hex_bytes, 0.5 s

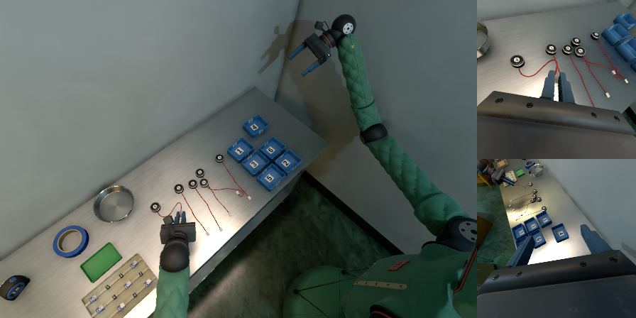R 283 715 862, -73 59 -35, -44 -1 90, 90. L -150 944 306, -8 58 81, 100 0 9, 9. Camera 1041, 5 86 50, 100 -6 0

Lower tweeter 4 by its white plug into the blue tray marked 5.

8018058098008008002E9C05421871A62800641FFB
